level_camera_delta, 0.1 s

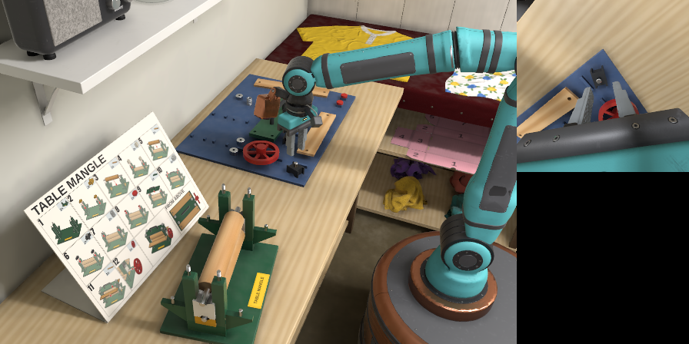R 115 827 1186, 0 100 0, -73 0 -68, 33. Base. Camera 934, 1 61 79, 100 -1 0

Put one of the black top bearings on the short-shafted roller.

R504513510500497500500 B500500500
